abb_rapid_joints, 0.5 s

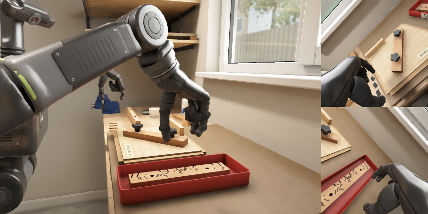R joints 134 90 -104 115 -88 78 -165, 403 -406 195, 0 0 -100, 98 20 0, 63, tips 15 8 124, 24 85 126, 6 85 125, -10 40 66, -21 39 59. L joints 140 45 -100 138 92 -74 80, 330 98 210, 0 0 -100, -97 25 0, 41, tips 15 -8 124, 15 -85 126, 6 -44 74, -10 -40 66, -22 -39 59. Torso joints 256. Base. Camera 203 -804 332, 35 92 -18, 94 -35 0
T_ROB_R: MoveAbsJ [134.1,89.5,-103.5,114.5,-87.7,78.0,-165.0], vmax, fine, tool0;
T_ROB_R: g_MoveTo 62.5;
T_ROB_R: Set_thumb [14.7,7.6,124.5];
T_ROB_R: Set_index [23.8,85.4,125.5];
T_ROB_R: Set_middle [6.2,84.8,124.8];
T_ROB_R: Set_ring [-9.8,40.5,65.5];
T_ROB_R: Set_little [-21.3,38.9,59.3];
T_ROB_L: MoveAbsJ [140.1,45.2,-99.7,137.8,92.4,-74.1,80.2], vmax, fine, tool0;
T_ROB_L: g_MoveTo 40.8;
T_ROB_L: Set_thumb [14.9,-8.5,124.3];
T_ROB_L: Set_index [15.3,-84.9,125.6];
T_ROB_L: Set_middle [6.5,-43.6,73.9];
T_ROB_L: Set_ring [-9.8,-39.9,65.7];
T_ROB_L: Set_little [-21.5,-39.4,59.4];
Set_torso [256.3];
Set_base [0.0,0.0,0.0];

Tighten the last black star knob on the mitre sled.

Stop;
